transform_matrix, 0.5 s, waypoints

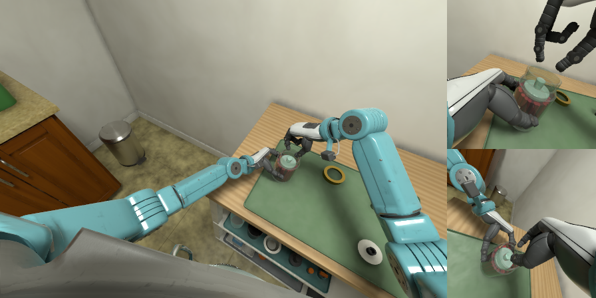R 518 -110 165, 0 0 -100, 64 77 0, 10, tips 16 29 124, 16 64 125, 7 42 70. L 518 -96 61, 1 -87 -50, -100 -1 0, 72, tips 15 -5 125, 21 -94 128, 4 -90 125. Base. Camera 109 19 642, 59 15 -79, 25 -97 0
right matrix: -0.768 0.640 -0.001 0.518 0.640 0.768 0.002 -0.110 0.002 0.001 -1.000 0.165; gripper: 0.010; thumb: 0.016 0.029 0.124; index: 0.016 0.064 0.125; middle: 0.007 0.042 0.070
left matrix: 0.009 -1.000 0.008 0.518 -0.501 -0.012 -0.865 -0.096 0.865 0.004 -0.501 0.061; gripper: 0.072; thumb: 0.015 -0.005 0.125; index: 0.021 -0.094 0.128; middle: 0.004 -0.090 0.125
base: 0.000 0.000 0.000

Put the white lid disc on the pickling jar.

right matrix: -0.769 0.640 -0.001 0.495 0.640 0.769 0.002 -0.140 0.002 0.001 -1.000 0.181; gripper: 0.032; thumb: 0.015 0.015 0.125; index: 0.015 0.079 0.125; middle: 0.006 0.043 0.074
left matrix: 0.008 -1.000 0.008 0.518 -0.503 -0.011 -0.864 -0.097 0.865 0.002 -0.503 0.061; gripper: 0.056; thumb: 0.016 -0.030 0.123; index: 0.022 -0.085 0.129; middle: 0.003 -0.083 0.125
